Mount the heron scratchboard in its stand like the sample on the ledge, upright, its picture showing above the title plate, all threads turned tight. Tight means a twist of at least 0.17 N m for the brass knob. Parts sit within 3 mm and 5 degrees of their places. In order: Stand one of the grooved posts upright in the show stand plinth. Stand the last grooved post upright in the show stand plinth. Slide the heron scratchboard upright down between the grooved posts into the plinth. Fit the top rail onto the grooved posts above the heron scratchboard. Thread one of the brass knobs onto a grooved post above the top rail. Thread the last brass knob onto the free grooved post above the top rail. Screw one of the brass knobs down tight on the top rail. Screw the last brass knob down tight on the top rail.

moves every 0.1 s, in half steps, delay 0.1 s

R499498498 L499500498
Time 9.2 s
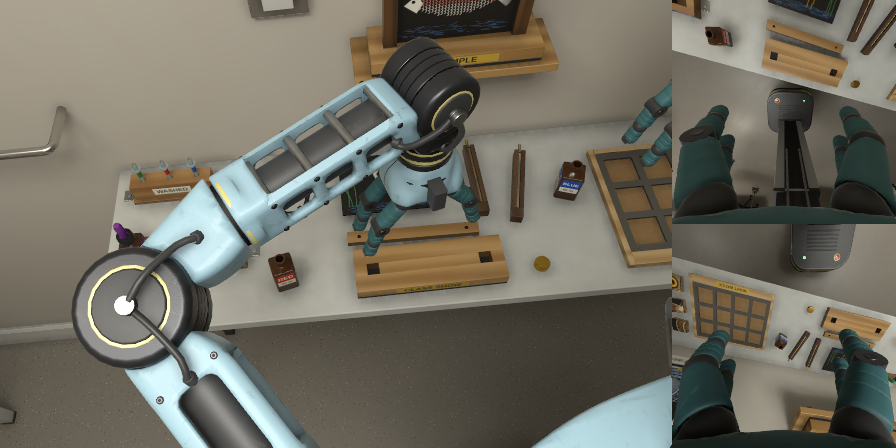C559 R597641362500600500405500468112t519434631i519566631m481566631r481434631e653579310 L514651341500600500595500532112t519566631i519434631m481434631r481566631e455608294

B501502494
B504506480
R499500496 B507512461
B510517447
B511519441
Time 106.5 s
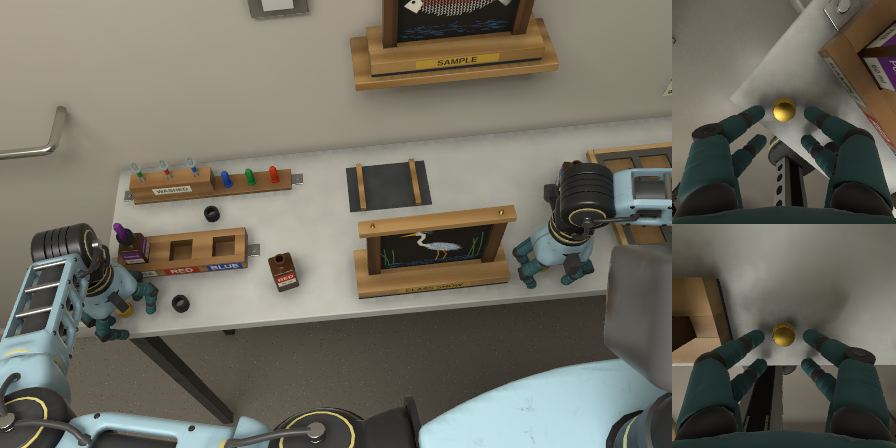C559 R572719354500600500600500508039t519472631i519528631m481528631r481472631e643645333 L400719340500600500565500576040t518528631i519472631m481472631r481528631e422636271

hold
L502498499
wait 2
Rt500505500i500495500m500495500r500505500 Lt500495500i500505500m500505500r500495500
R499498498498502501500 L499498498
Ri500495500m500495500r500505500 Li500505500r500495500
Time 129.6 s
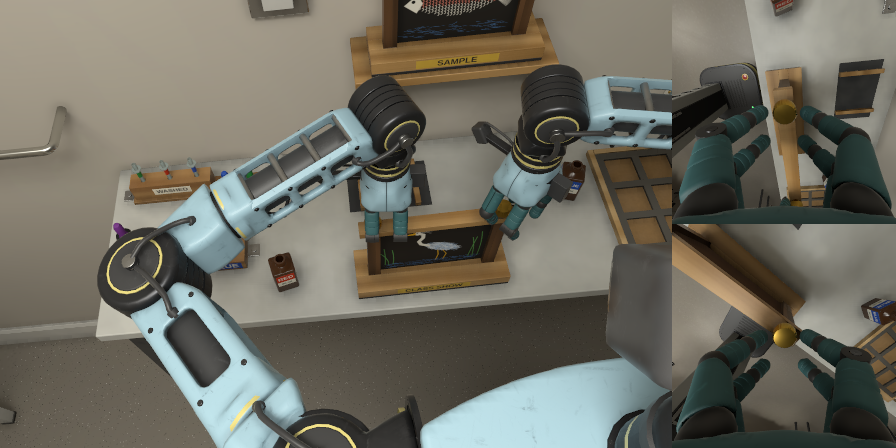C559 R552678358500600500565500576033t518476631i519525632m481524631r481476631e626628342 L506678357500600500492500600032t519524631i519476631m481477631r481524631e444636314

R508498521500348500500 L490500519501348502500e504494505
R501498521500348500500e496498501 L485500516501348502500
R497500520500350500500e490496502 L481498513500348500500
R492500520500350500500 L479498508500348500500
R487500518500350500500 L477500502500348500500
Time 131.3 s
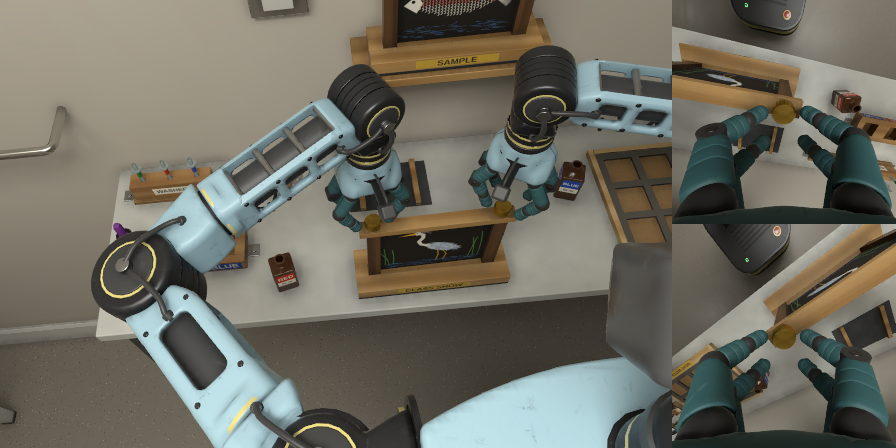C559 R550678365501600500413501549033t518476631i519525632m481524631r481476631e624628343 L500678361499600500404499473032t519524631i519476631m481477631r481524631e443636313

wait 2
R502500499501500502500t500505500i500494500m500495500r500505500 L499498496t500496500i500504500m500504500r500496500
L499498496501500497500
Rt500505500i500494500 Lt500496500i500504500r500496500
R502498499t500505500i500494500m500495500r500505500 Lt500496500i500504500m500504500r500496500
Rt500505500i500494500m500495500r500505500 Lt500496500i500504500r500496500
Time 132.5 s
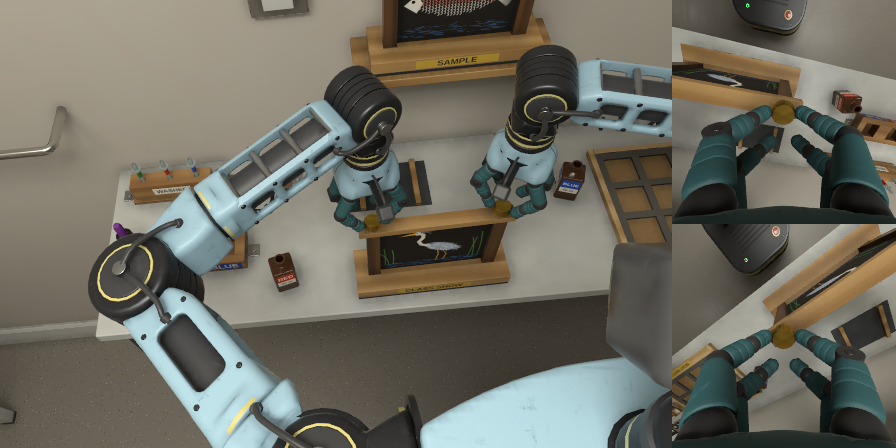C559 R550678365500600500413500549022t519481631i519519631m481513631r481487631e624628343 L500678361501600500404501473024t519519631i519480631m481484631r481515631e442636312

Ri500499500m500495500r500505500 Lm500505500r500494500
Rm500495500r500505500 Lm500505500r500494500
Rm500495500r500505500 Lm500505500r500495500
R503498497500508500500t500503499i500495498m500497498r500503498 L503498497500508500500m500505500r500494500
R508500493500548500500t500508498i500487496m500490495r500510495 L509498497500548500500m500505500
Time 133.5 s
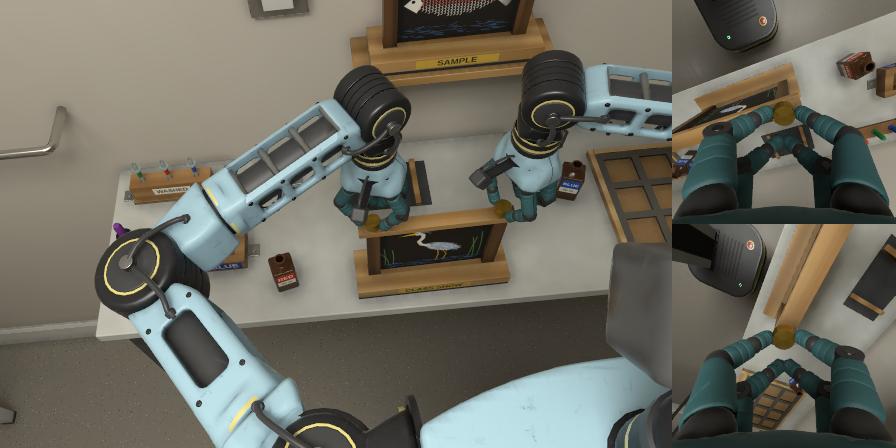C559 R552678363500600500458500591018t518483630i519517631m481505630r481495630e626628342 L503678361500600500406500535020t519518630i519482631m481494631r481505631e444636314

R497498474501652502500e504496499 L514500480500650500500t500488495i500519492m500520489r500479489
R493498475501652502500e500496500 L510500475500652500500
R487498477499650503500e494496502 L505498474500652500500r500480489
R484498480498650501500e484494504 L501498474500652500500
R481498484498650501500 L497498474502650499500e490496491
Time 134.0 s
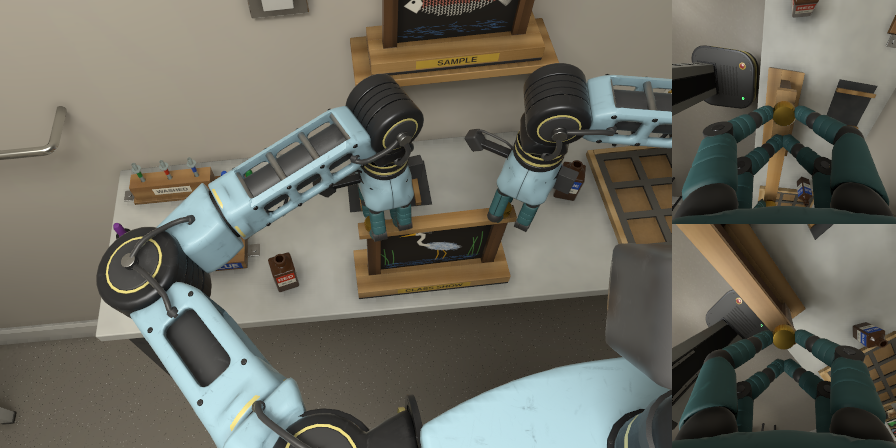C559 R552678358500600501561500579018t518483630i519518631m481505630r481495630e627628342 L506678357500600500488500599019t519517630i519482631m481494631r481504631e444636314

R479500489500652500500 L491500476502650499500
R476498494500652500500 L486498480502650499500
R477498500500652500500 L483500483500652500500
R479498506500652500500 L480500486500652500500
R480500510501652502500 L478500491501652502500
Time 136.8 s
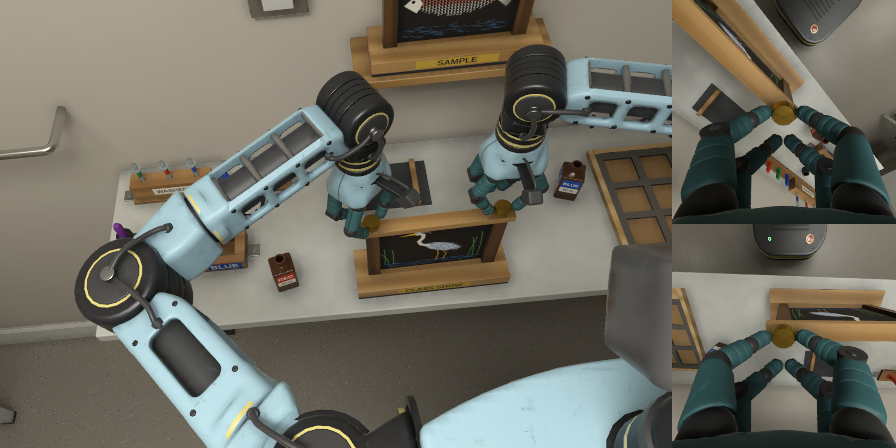C559 R548678366500600500401500489027t518478630i519522631m481510630r481490630e621625343 L497678359500600500437500422028t519522630i519478631m481489631r481509631e440635310

R501500497t500501500m500508500r500492500 Lt500498501i500501500
R497500497500474500500i500498500m500504500r500496500 L498500494500476500500
R489500493500428500500 L496500489500428500500
R481498490500386500500 L495500481500384500500
R480498486500360500500 L495498476501360502500e489496489
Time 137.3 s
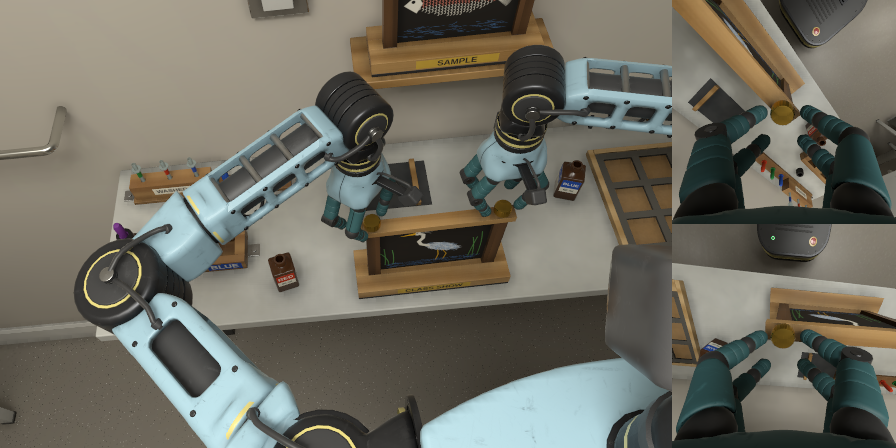C559 R547678365500600500403500475033t518475631i519524631m481523631r481476631e620625344 L497678359500600500448500414033t519524631i519475631m481476631r481524632e439635310

R482498481500352500500 L499498475501352502500
R487498477501350502500 L505498474500350500500
R493498475501350502500 L511500477500348500500
R497498475501350502500 L515498477500348500500
R504500475502350499500 L519498482500348500500
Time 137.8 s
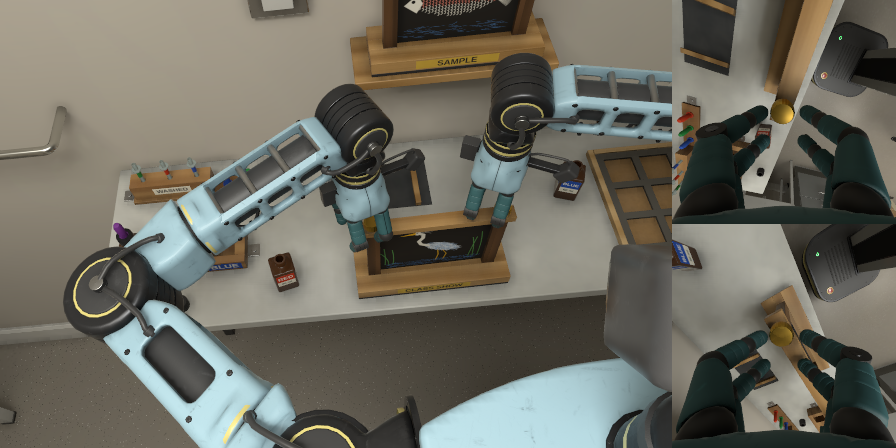C559 R543678362500600500472500404032t518476631i519524631m481523631r481476631e618626344 L497678354500600500548500412032t519524631i519476631m481476631r481524632e438635308

R508500476502348499500 L522498485500350500500
R512500476500348500500 L524500491502350499500
R516498479500348500500 L524500495500350500500e511500513
R519498482500350500500 L526498501500348500500
R523498487500350500500 L524498506500348500500
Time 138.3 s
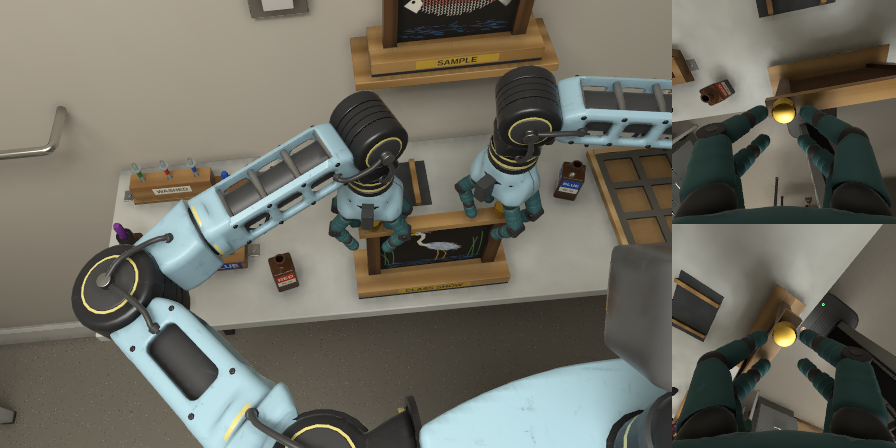C559 R545678357500600500573500431032t518476631i519524631m481523631r481476631e620627344 L501678352500600500600500501032t519524631i519476631m481476631r481524632e439636309

R525500493500350500500 L521498511500348500500
R527500498500350500500 L518500515502348499500
R525500504500350500500 L515498518502350499500
R522500509500350500500 L510498520500350500500
R519500512500348500500 L505498519500350500500
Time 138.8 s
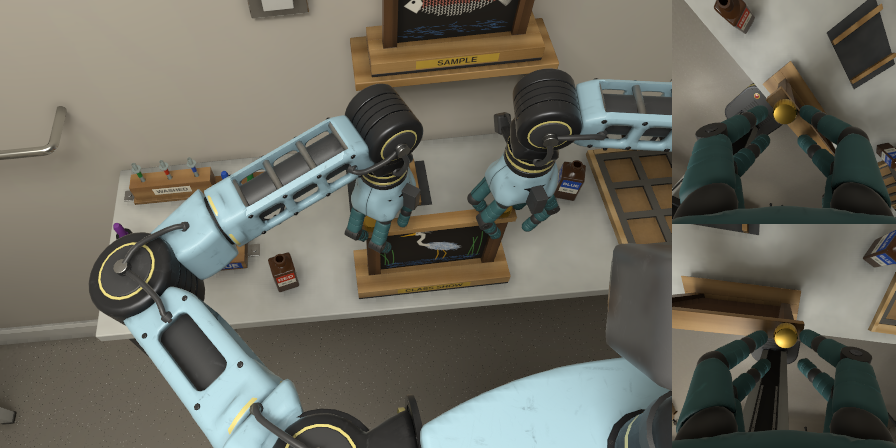C559 R550678357500600500591500542032t518476631i519524631m481523631r481476631e625628342 L505678355500600500535500594032t519524631i519476631m481476631r481524632e443636313

R516498515500348500500 L499500520500348500500
R513498519502348499500 L494500519500348500500e507498506
R508498521502350499500 L490500519500348500500
R501500521500350500500 L485498516502350499500
R497500520500350500500 L481498511502350499500
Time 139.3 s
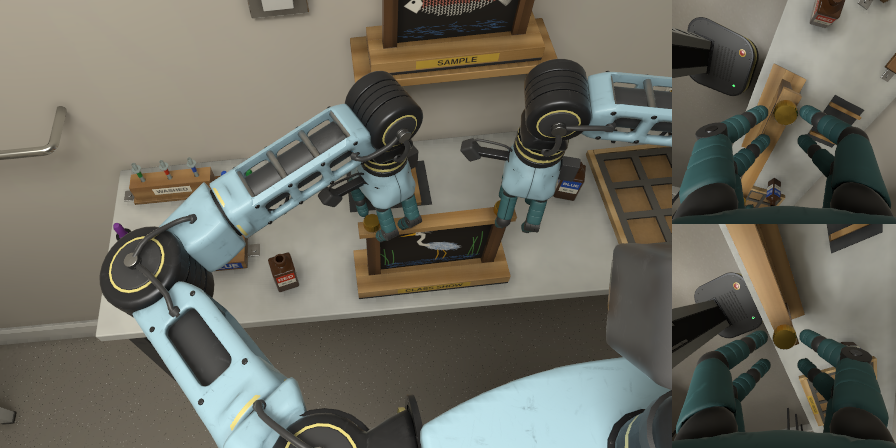C559 R553678360500600500516500599032t518476631i519524631m481523631r481476631e627628342 L505678359500600500441500581032t519524631i519476631m481476631r481524632e444636314

R492500520500348500500 L478498508500350500500
R487498518501348502500e482494504 L477500502500348500500e496504495
R488498513500374500500 L480500499500374500500e490502491
R492498507500422500500 L489498498500422500500
L495498498500466500500
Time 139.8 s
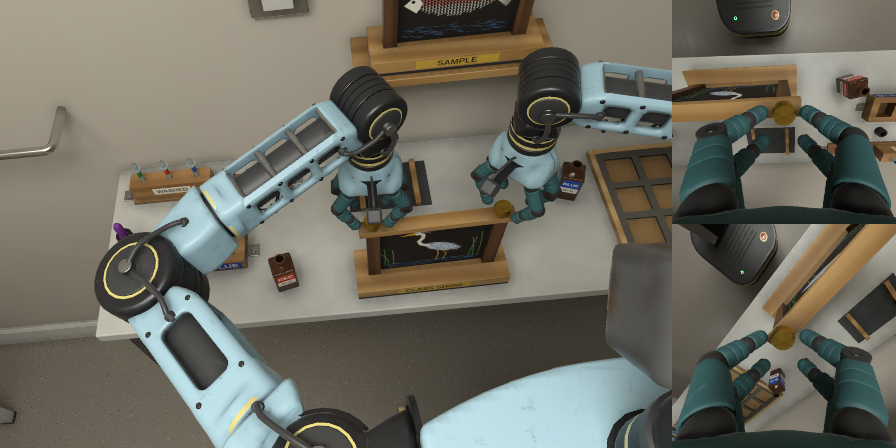C559 R551678364500600500421500562032t518476631i519524631m481523631r481476631e624628343 L500678361500600500401500488032t519524631i519476631m481476631r481524632e443637313

L501498497500490500500
hold
hold
hold
R501500497503500501500t501504500i500495500m500495500r500505500 Lt500494500i500505500m500506500r500494500
L499498498
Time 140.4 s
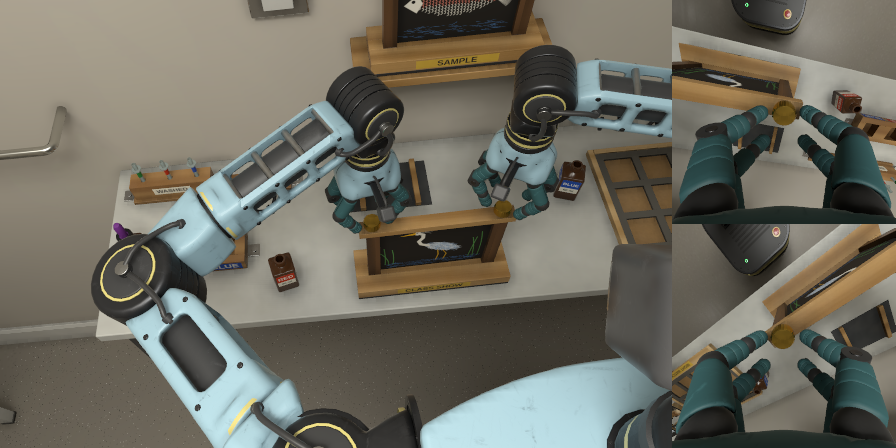C559 R550678365500600500413500549032t518476631i519524631m481523631r481476631e623628343 L500678361500600500404500473032t519524631i519476631m481476631r481524632e442637312

Rt500504500i500495500m500495500r500505500 Li500505500r500494500
R503498497t500504500i500495500m500495500r500505500 Lt499494500i500505500m500506500r500494500
Rt500504500i500495500m500495500r500505500 Lt499499500i500501500m500506500r500494500
Rt500499500i500499500m500495500r500505500 Lm500506500r500494500
Rm500495500r500505500 Lm500506500r500494500
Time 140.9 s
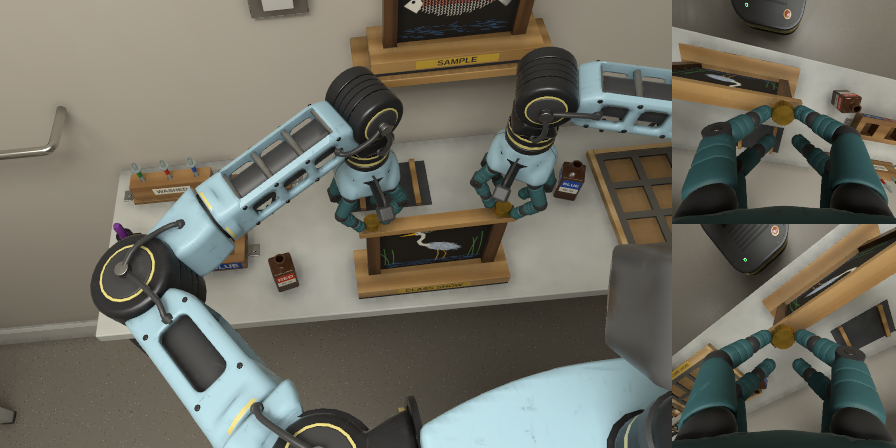C559 R550678365500600501413499549022t519480631i519519631m481517631r481483631e624628343 L500678361500600500404500473022t518517632i519480632m481484631r481516632e442637312

Ri500500499m500495500r500505500 Lm500506500r500494500
Rm500495500r500505500 Lm500506500r500494500
Rm500495500r500505500 Lm500506500r500494500
Rm500495500r500505500 Lt500498499i500503499m500502499r500498499
Rm500495500r500505500 Lt500493498i500510497m500507496r500492496
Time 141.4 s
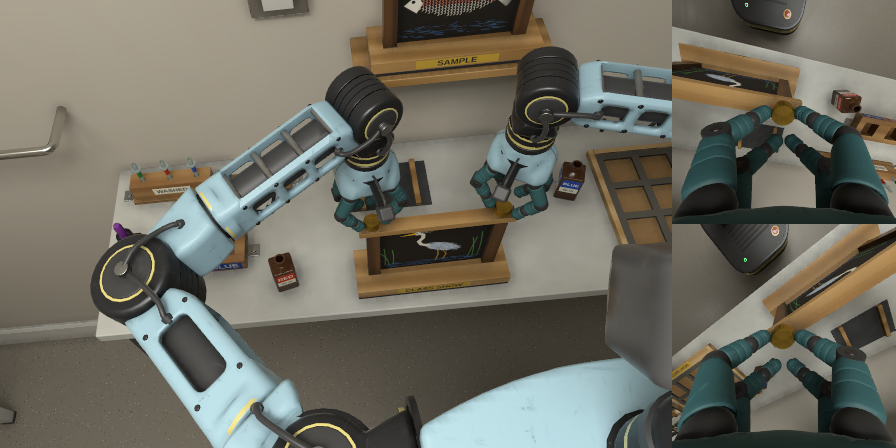C559 R550678365500600501413499549024t519479631i519519631m481510631r481490631e624628343 L500678361500600500404500473023t518518632i519479631m481492631r481508632e442637312

Rm500497500r500503500 Lt500488496i500517494m500514492r500486492
R501500497500508500500t500505499i500492498m500493497r500507497 L503498497500508500500t500486495i500521492m500518490r500482490
R506500493500548500500t500510497i500485495m500486493r500514493 L510498498500548500500m500516491
R512500487500594500500t500513495i500480492m500482489r500518489 L518498497500596500500i500521492m500517491
R516498481500630500500t500512496 L522498496500632500500
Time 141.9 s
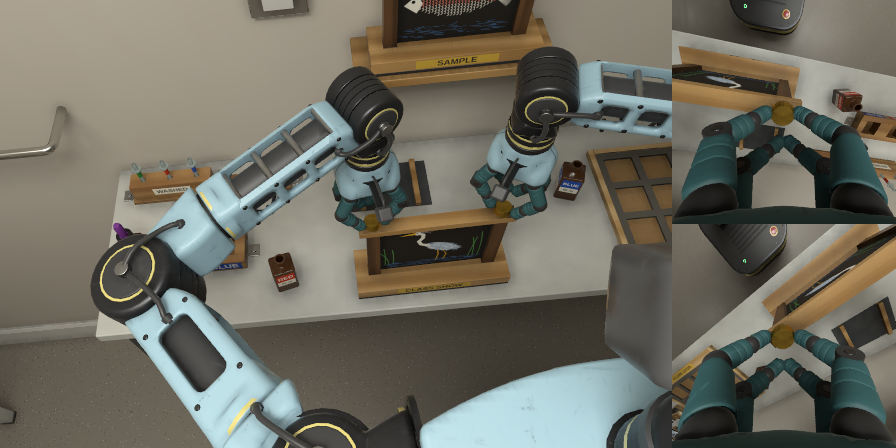C559 R551678365500600501420499561020t519481630i519517630m481506631r481494631e625628343 L500678361500600500401500486019t518516631i519481631m481495630r481505630e443637313

R515498477501646502500t500512496m500483490r500517490 L524498491500646500500
R507500474499650503500r500517491 L522498485500650500500
R503500473499652503500m500483491 L519498482500652500500
R497500474498650501500i500481492 L515500477500652500500
R493498475498650501500 L511500477500652500500
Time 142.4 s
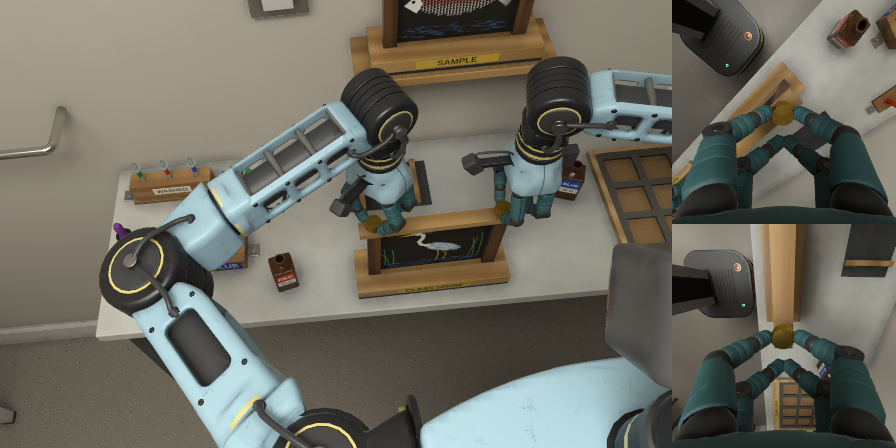C559 R553678361499600501501499600019t518481630i519517630m481505630r481495630e627628342 L504678360500600500430500571019t518516631i519481631m481495630r481505630e444637314

R487498477498650501500e493496503 L505500474500650500500
R484500480500652500500e484490504 L501498474500650500500
R482500485500652500500 L495498474500650500500e488492490
R479500489500652500500 L491500476500652500500
R476498494499652503500 L486498480500652500500
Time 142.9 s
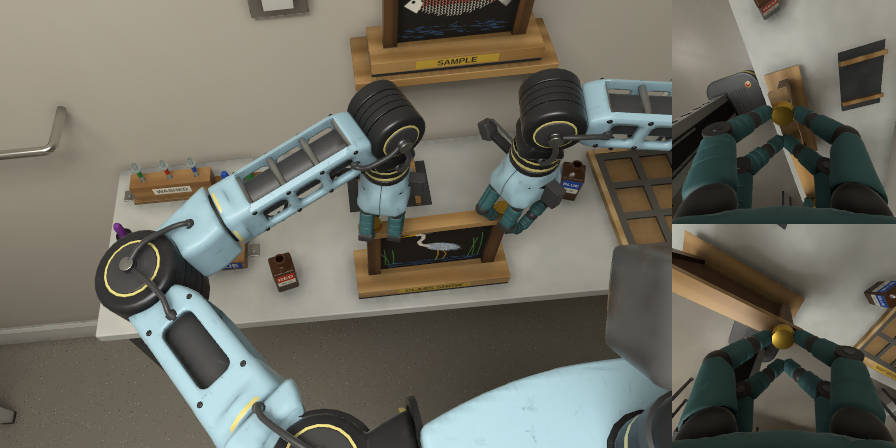C559 R550678357500600501589499546019t518481630i519516630m481505630r481495630e625627342 L506678355500600500531500595019t518516631i519481631m481495630r481505630e443637313

R477500500499652503500 L483500483500652500500
R479500506501650502500 L478500487500652500500
R480500510501650502500 L478500491500652500500
R482500515501650502500 L475500496500650500500
R485498518501652502500 L477500502500650500500
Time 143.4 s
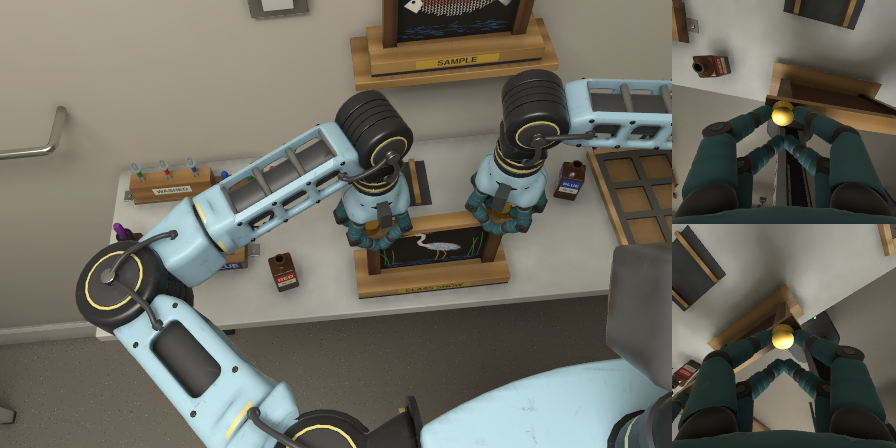C559 R546678357500600501582500442019t518481630i519516630m481505630r481495630e621626343 L502678352500600500599500516019t518516631i519481631m481495630r481505630e439635309

R492498520500652500500 L479500508500650500500
R497500520500652500500 L481500513500652500500
R501500521501650502500 L485500516500652500500
R508500521501650502500 L490500519501652502500e501490504
R513500519501650502500 L494500519501652502500e505492507
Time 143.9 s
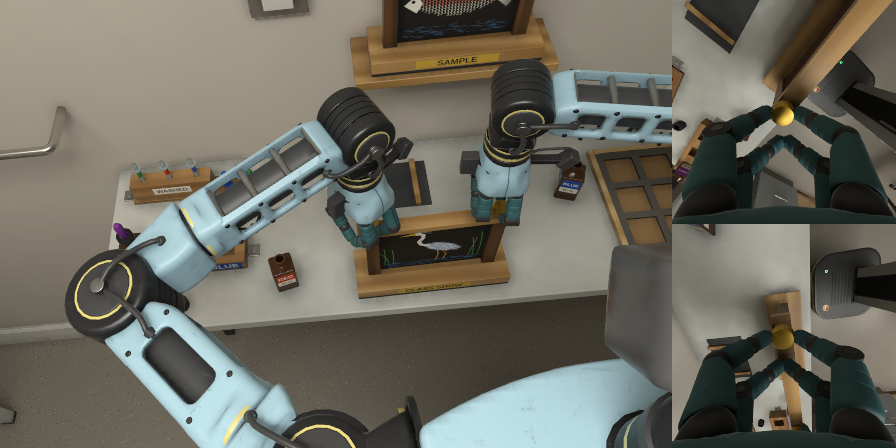C559 R543678361500600500486500401019t518481630i519516630m481505630r481495630e618626344 L497678354500600500560500420019t518516631i519481631m481495630r481505630e438635307

R517500517501652502500 L500498522501652502500
R520500514501652502500 L504498522500652500500
R521500509500644500500 L508500521500644500500
R517500504498602501500 L509500512500604500500
R511500500500556500500
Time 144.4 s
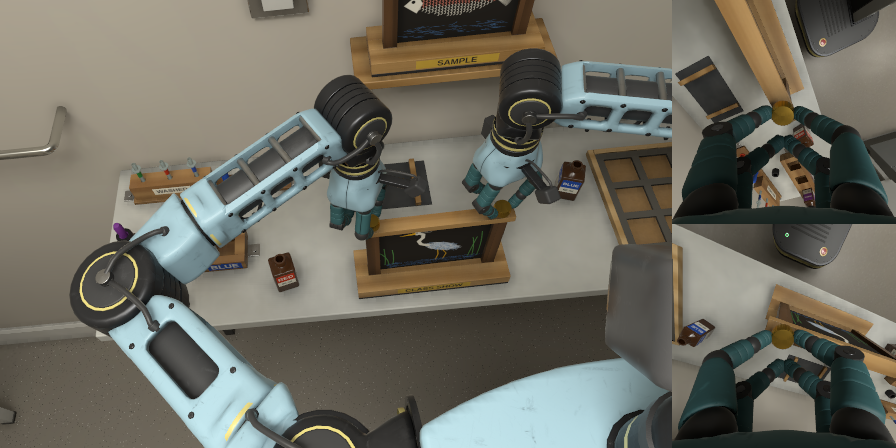C559 R546678365500600501406500465019t518481630i519516630m481505630r481495630e620625344 L497678358500600500457500410019t518516631i519481631m481495630r481505630e439634309

hold
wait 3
Rt500506499i500490497m500491496r500509496 Lt500494498i500511496m500508496r500491496
Rt500499500i500499500m500499500r500499500 Lt500499500i500499500m500499500r500499500
Rt500498500i500502500m500502500r500498500 Lt500502500i500498500m500498500r500502500
Rt500496500i500504500m500504500r500496500 Lt500504500i500496500m500496500r500504500
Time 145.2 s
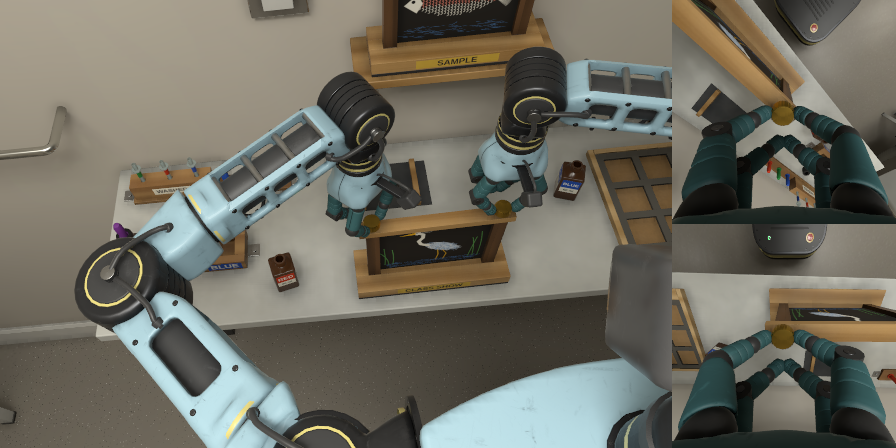C559 R548678365500600501401500489020t518480631i519517631m481506630r481494630e621625343 L497678359500600500437500422020t518516631i519480631m481494630r481506630e440634310

Rt500493500i500508500m500513500r500488500 Lt500510500i500491500m500486500r500516500
Rt500492500i500509500m500516500r500485500 Lt500510500m500485501r500516501
Rt500497500i500504500 Lt500504500i500497500
Rt500502500r500492500 Li500503500r500507500
R497498497500474500500m500504500 L499498496500474500500m500496500
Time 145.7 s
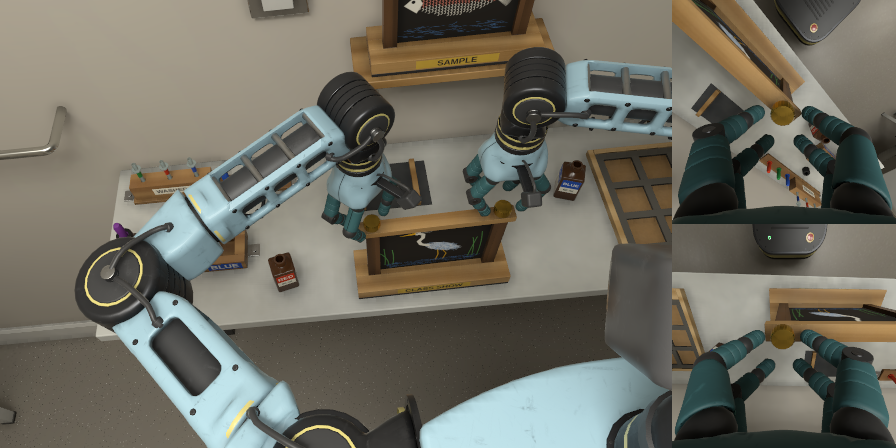C559 R548678365500600501401500489037t518473631i519525631m481521631r481479631e621625343 L497678359500600500437500422038t518526631i519472631m481479631r481522631e440634310

R490498495500428500500 L496498489500428500500m500498500
R484498491500384500500 L495498481500384500500
R482498487500360500500 L495498476500360500500
R485498482500352500500 L499498475500352500500
R488498479500350500500 L504498475500350500500
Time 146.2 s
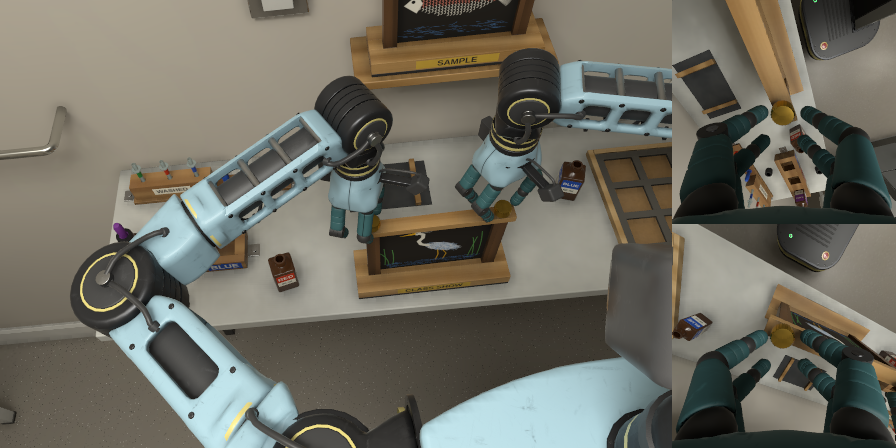C559 R545678365500600500420500441033t518476631i519525631m481524631r481477631e619626344 L497678357500600500485500401033t518525631i519476631m481476631r481524631e438635309

R493498477500348500500 L511498477500348500500e497498497
R497500475500348500500 L516498479500348500500e497496499
R503500473500348500500 L519500482500348500500
R507500474500350500500 L522500485500350500500
R513498478500350500500 L524500489500350500500
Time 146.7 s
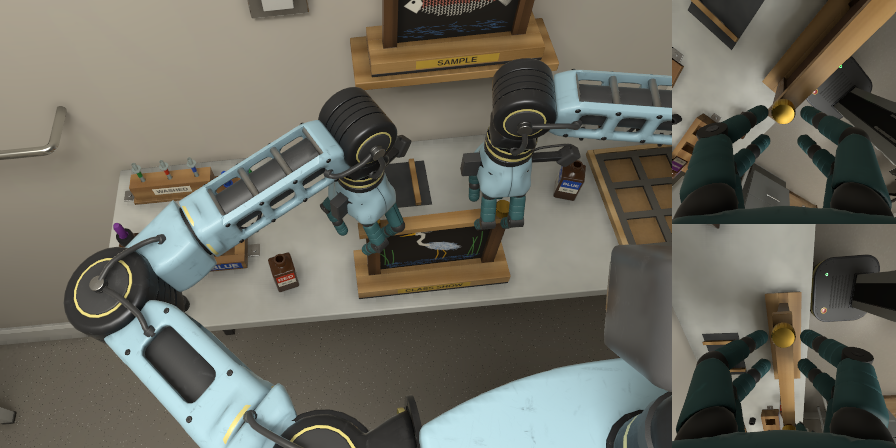C559 R544678360500600500516500401033t518476631i519525631m481524631r481477631e619627344 L498678353500600500580500440033t518525631i519476631m481476631r481524631e438635308

R516498481500350500500 L526498495500348500500
R520498484500348500500 L526498501500348500500
R523500487500348500500 L524498506500348500500
R525500493500348500500 L521498511500350500500
R525500499500350500500 L518498515500350500500
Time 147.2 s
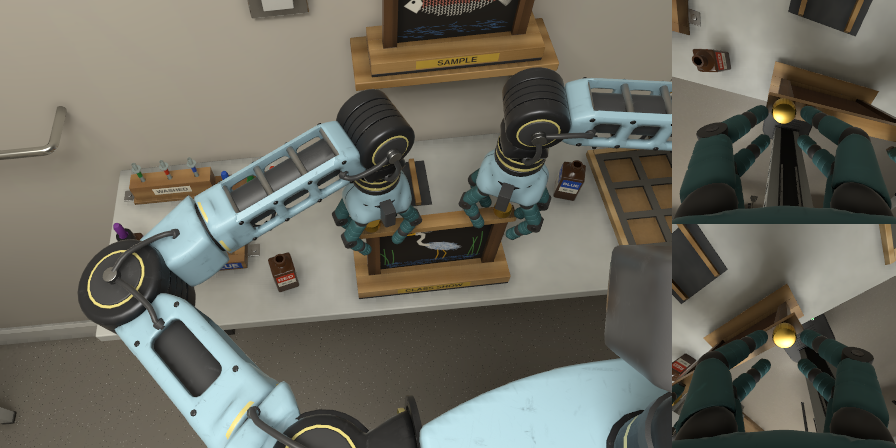C559 R547678357500600500595500468033t518476631i519525631m481524631r481476631e622628343 L503678352500600500590500544033t518525631i519476631m481476631r481524631e440636311

R525498504501350502500 L515500518500348500500
R522498507501350502500 L510500520500348500500e516498515
R519500512500348500500 L503500520500348500500
R516500515502348499500 L499498520500350500500
R511500519502348499500 L494498519500350500500
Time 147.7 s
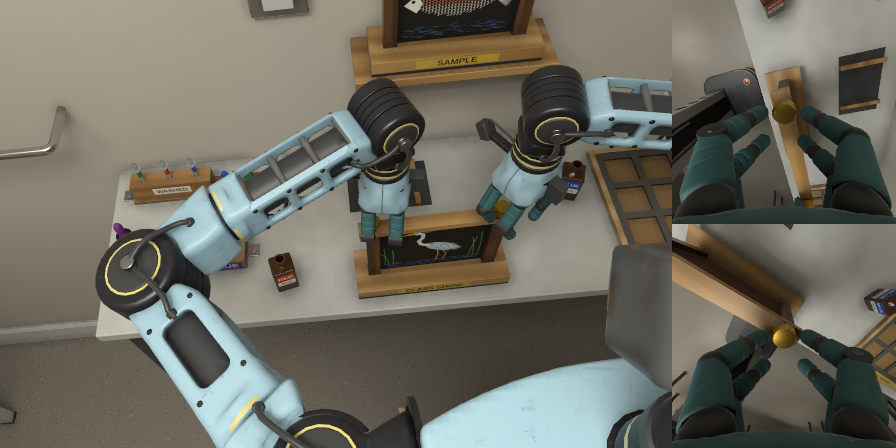C559 R551678358500600500572501569033t518476631i519525631m481524631r481476631e626628342 L506678356500600500503500600033t518525631i519476631m481476631r481524631e444636314

R508498521500350500500 L490498519500350500500
R501498521500350500500e495498504 L485498516500348500500
R497498520500348500500e491496503 L481500513500348500500
R492500520501348502500e485496506 L479500508500348500500
R487500518501348502500 L477500502500348500500
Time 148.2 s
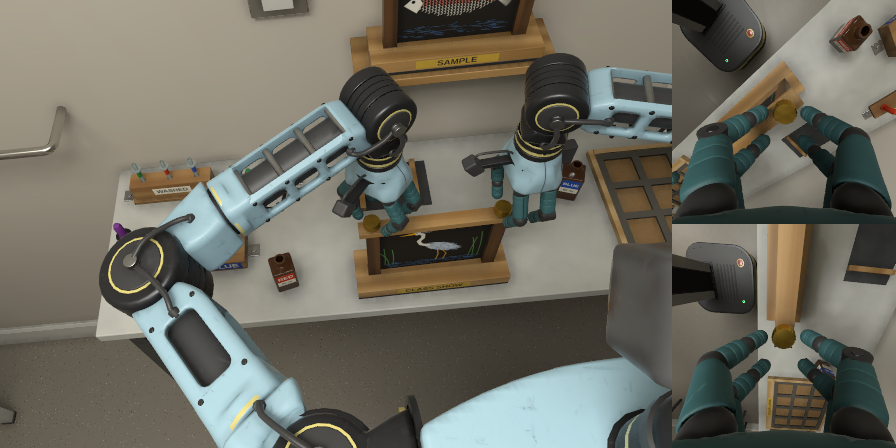C559 R553678362500600500472500596033t518476631i519525631m481524631r481476631e626628342 L503678361500600500413500549033t518525631i519476631m481476631r481524631e444637314

R488500513500374500500 L480498499500376500500
R492498507502422499500 L488498496500422500500
hold
hold
R501500497500498500500
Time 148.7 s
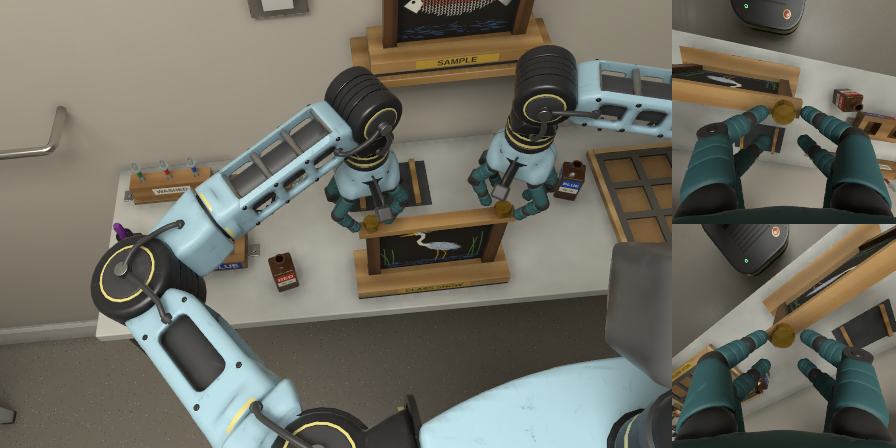C559 R550678365500600500413500549033t518476631i519525631m481524631r481476631e624628343 L500678361500600500404500474033t518525631i519476631m481476631r481524631e442637312

hold
hold
hold
R500498496t500504500i500496500m500496500r500504500 L499500498501500502500t500495500i500506500m500505500r500495500
hold
Ri500496500m500496500r500504500 Lt500495500i500506500m500505500
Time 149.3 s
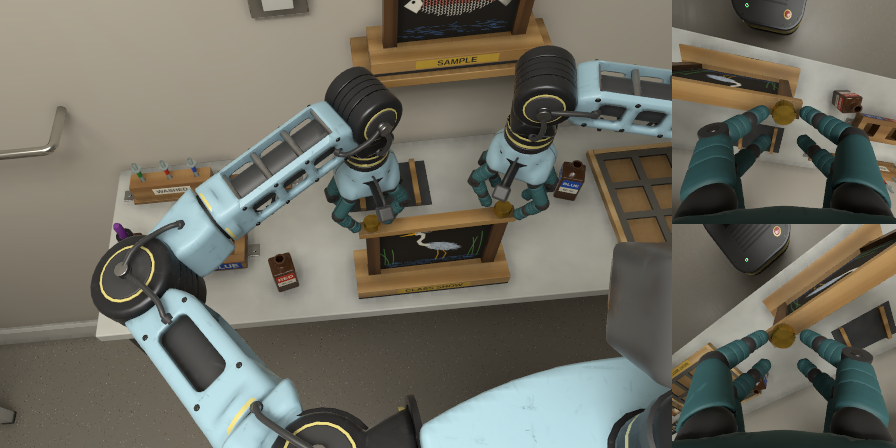C559 R550678365500600500412500548030t518477631i519523631m481522631r481478631e624628343 L500678361500600500404500473028t518523631i519478631m481478631r481522631e442637312

Rt500504500i500496500m500496500r500504500 L499498498t500495500i500506500m500505500r500495500
Ri500496500m500496500r500504500 Lt500495500i500501500m500505500r500495500
Rt500504500i500496500m500496500r500504500 Lt501500500m500505500
Rt500499500i500501500m500496500r500504500 Lm500505500r500495500
Rm500496500r500504500 Lm500505500r500495500
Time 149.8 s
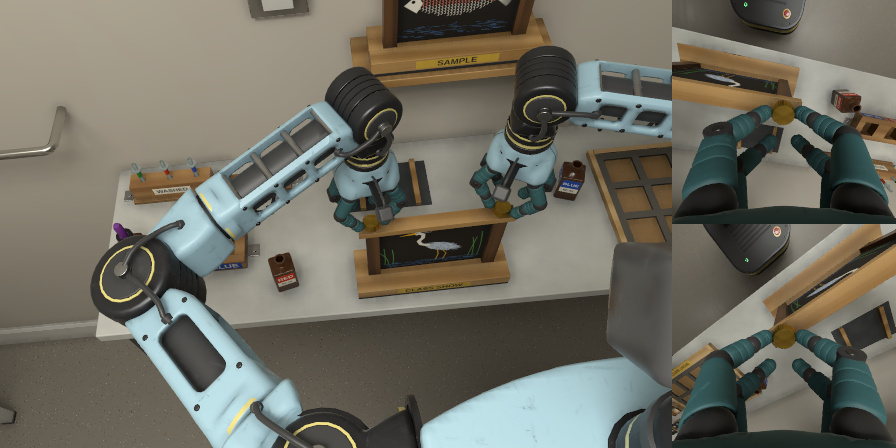C559 R550678365500600500412500548022t518481631i519520631m481517631r481483631e624628343 L499678361500600500404500473023t519519632i519480632m481485631r481515631e442637312

Rm500496500r500504500 Lm500505500r500495500
Rm500496500r500504500 Lm500505500r500495500
Rm500496500r500504500 Lm500505500r500495500
Rm500496500r500504500 Lm500505500r500495500
Rm500499500r500504500 Lm500505500r500495500
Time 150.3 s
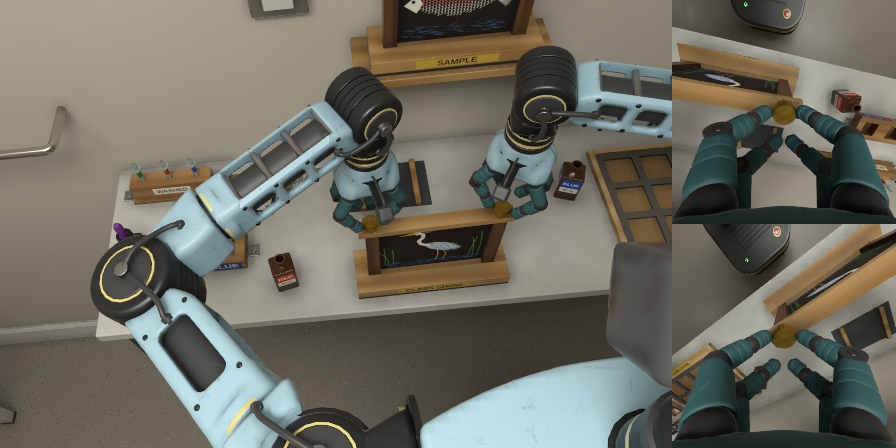C559 R550678365500600500412500548025t518480631i519521631m481511631r481489631e624628343 L499678361500600500404500473023t519520631i519480632m481493631r481508631e442637312

Rt500505499i500491498m500493497r500507497 L502498499500504500500t499495499i500508498m500505498r500496498
R501498497501504502500t500504500i500496500m500496500r500504500 L506498500500526500500t499489496i500518494m500514493r500487493
R503498497501512502500t500501501i500501501m500497501r500503501 L510498498500550500500t500483493i500526488m500522486r500478486
R506498493501536502500t500498500i500502500m500498501 L514500497500570500500t500483493i500527487m500523486r500477486
R509498490500558500500t500501500i500498500r500501500 L514498497500580500500t500489496i500519492m500515491r500485492
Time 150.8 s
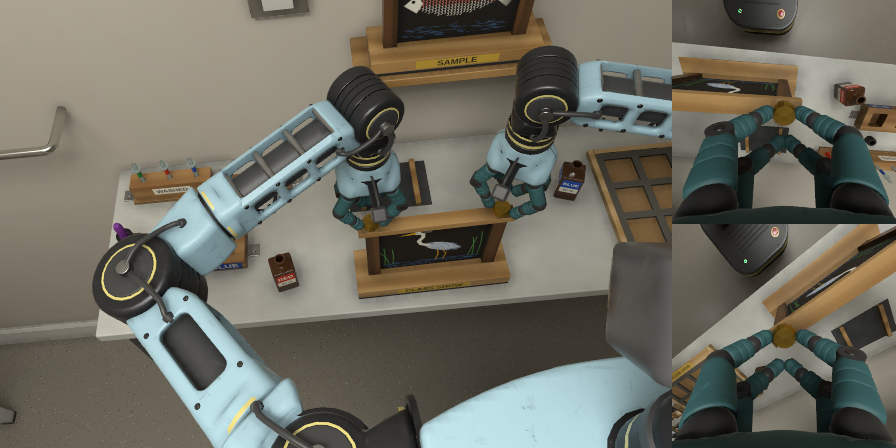C559 R551678365499600500416499554024t518481631i519521632m481508631r481493631e624628343 L501678361500600500400500495018t519517630i519483631m481495630r481506630e443637313

R510500488500576500500t500509497i500487496m500490495r500510495 L516498496500584500500t500494498i500512495m500509495r500491496
R508500488500580500500t500515495i500477492m500481490r500519489 L513498495500582500500t500493498i500514495m500510495r500490495
R507500491500566500500t500518493i500473488m500476485r500524485 L511498494500566500500t500490497i500516493m500513493r500487493
R505498492500548500500m500477486 L509498495500548500500t500492498i500514495m500511495r500490495
R504498492500534500500 L507498495500536500500i500512495m500509495r500491495
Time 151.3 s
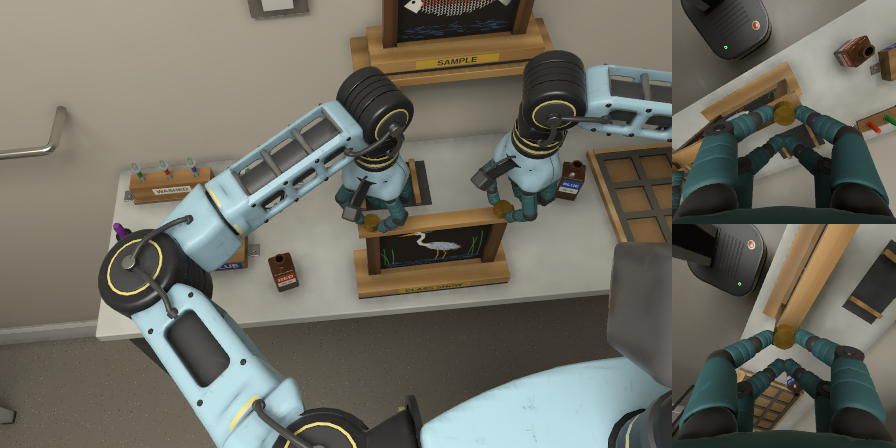C559 R552678363499600500449499586018t518483631i519518631m481505630r481495630e626628342 L503678361500600500410500543019t519518631i519482631m481494630r481506630e444637314

R502498493500530500500 L505498496500530500500
R502498493500528500500 L504498494500528500500
R504498492500530500500 L504498494500530500500r500491496
R503498490500546500500 L505498492500546500500
R504498488500560500500 L507498491500560500500
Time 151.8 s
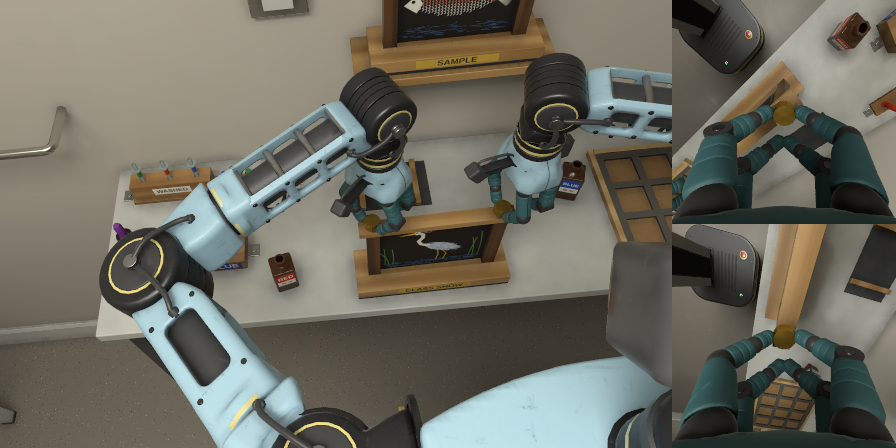C559 R553678362500600500473500596018t518483631i519518631m481505630r481495630e627629342 L504678360500600500424500565020t519518631i519482631m481494630r481506630e444637314

R502498489500560500500 L507498489500558500500
R503498490500548500500 L507498491500546500500
R501498491500536500500 L505498492500536500500
R501500491500530500500 L504498494500530500500
R500500494500528500500 L502498493500528500500
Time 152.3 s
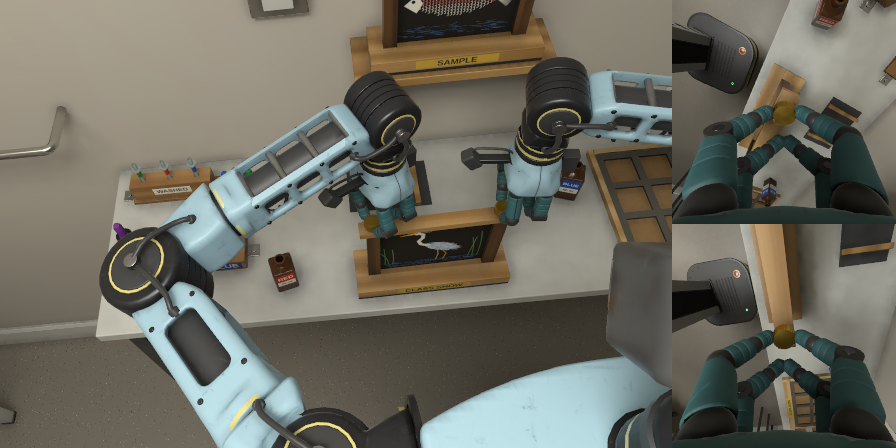C559 R553678361500600500506500600018t518483631i519518631m481505630r481495630e627629342 L505678359500600500449500586020t519518631i519482631m481494630r481506630e444637314

R500498494500526500500 L502498493500528500500
R500498494500526500500 L502498493500528500500
R499498492500528500500 L502498493501528502500
R499498492500528500500 L502498493501528502500
R500498494500528500500e500494500 L502498493500528500500e503500503
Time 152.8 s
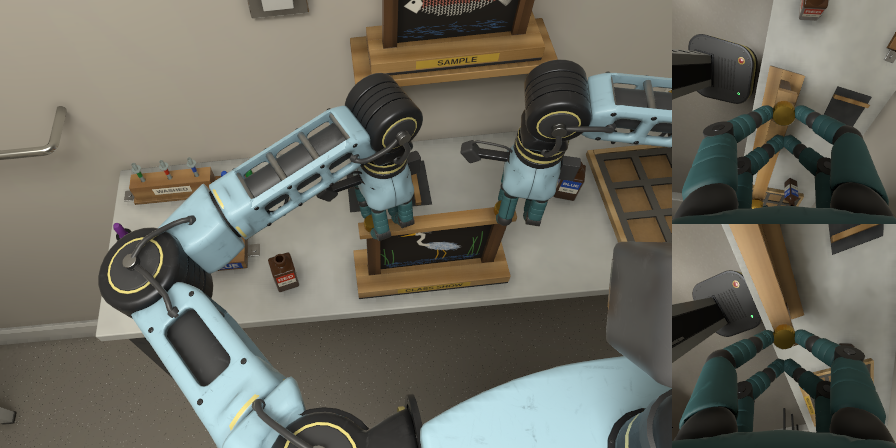C559 R553678360500600500525500597018t518483631i519518631m481505630r481495630e627629342 L505678358500600500467500595020t519518631i519482631m481494630r481506630e444637314

R500498494501528502500 L502498493500528500500
R500498494501530502500 L502498493500530500500
R498498490499546503500 L503498490500546500500
R496498489498560501500 L502498489500560500500
R496498489500560500500 L501498487500558500500
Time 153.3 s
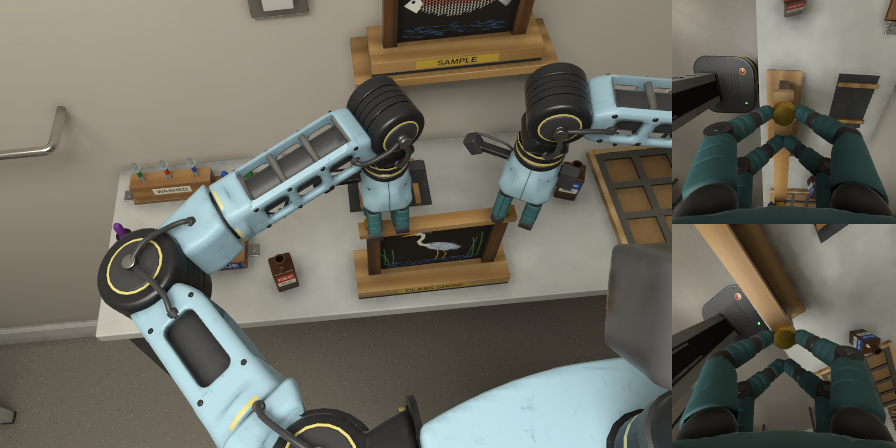C559 R552678359499600500549500587018t518483631i519518631m481505630r481495630e627628342 L506678357500600500492500600020t519518631i519482631m481494630r481506630e444637314

R497498491500546500500 L500498489500544500500
R497498493500534500500 L499498492500530500500
R498498494500530500500 L500498494500524500500
R498498494500528500500 L500498494500522500500
R498498494500528500500 L500498494500522500500
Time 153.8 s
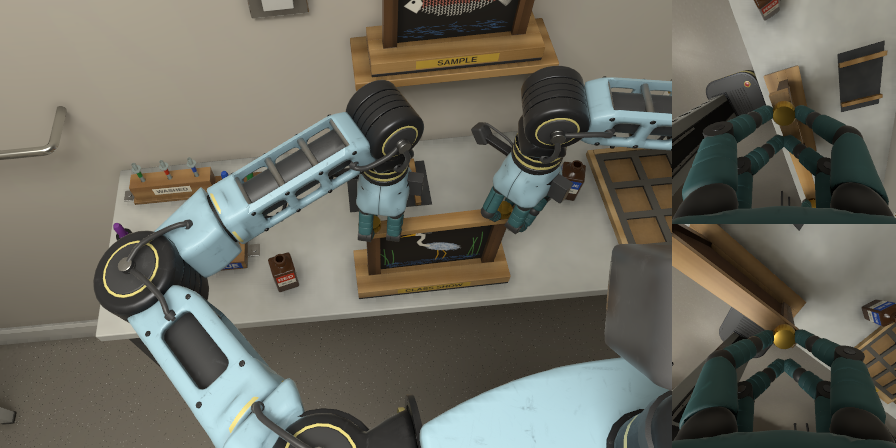C559 R551678357500600500574500568018t518483631i519518631m481505630r481495630e626628342 L505678356500600500521500598019t519518631i519482631m481494630r481506630e443637313

R496498495500526500500 L500498494500520500500
R496498495500524500500 L500498496501520502500
R496500495500524500500 L500498496499518503500
R498500494501524502500 L500498496498516501500
R499498496501524502500 L500498496500516500500
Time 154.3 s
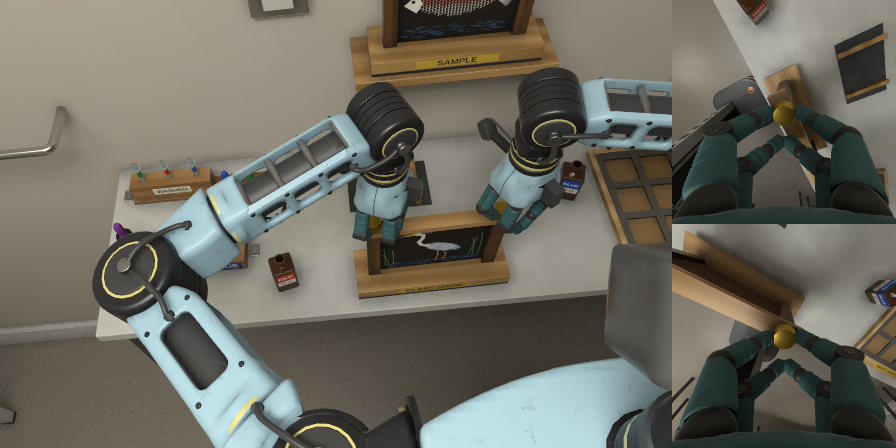C559 R550678357500600500585500553018t518483631i519518631m481505630r481495630e626628342 L505678355500600500535500594019t519518631i519482631m481494630r481506630e443637313

R499498496500524500500 L500498496500514500500
R496498495500530500500 L500498496500510500500
R496498495500536500500 L500498496500506500500
R496498495500530500500
hold
